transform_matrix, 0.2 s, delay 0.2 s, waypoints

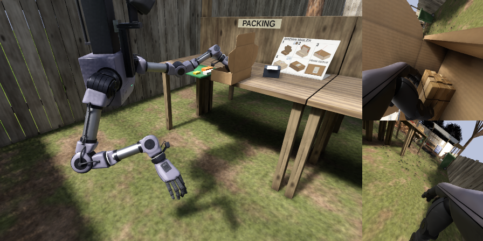R 361 -410 649, 7 0 -100, 74 -68 5, 96, tips 15 -12 123, 26 105 124, 5 106 125, -16 106 122, -40 102 103. L 762 505 904, 52 26 -81, -64 75 -17, 53, tips 14 -10 124, 23 -77 125, 5 -78 126, -12 -42 56, -27 -39 51. Base. Camera 447 -1046 1332, -6 88 -48, 100 6 -3
right matrix: 0.673 0.736 0.072 0.361 0.738 -0.675 0.004 -0.410 0.052 0.051 -0.997 0.649; gripper: 0.096; thumb: 0.015 -0.012 0.123; index: 0.026 0.105 0.124; middle: 0.005 0.106 0.125; ring: -0.016 0.106 0.122; little: -0.040 0.102 0.103
left matrix: -0.563 -0.641 0.522 0.762 -0.607 0.749 0.265 0.505 -0.561 -0.168 -0.811 0.904; gripper: 0.053; thumb: 0.014 -0.010 0.124; index: 0.023 -0.077 0.125; middle: 0.005 -0.078 0.126; ring: -0.012 -0.042 0.056; little: -0.027 -0.039 0.051
base: 0.000 0.000 0.000

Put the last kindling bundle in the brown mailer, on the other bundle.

right matrix: 0.673 0.736 0.072 0.360 0.738 -0.675 0.004 -0.410 0.052 0.051 -0.997 0.649
left matrix: -0.563 -0.642 0.520 0.762 -0.608 0.748 0.266 0.505 -0.560 -0.166 -0.812 0.905; gripper: 0.062; thumb: 0.015 -0.006 0.124; index: 0.023 -0.083 0.125; middle: 0.005 -0.082 0.126; ring: -0.012 -0.042 0.057; little: -0.027 -0.039 0.052
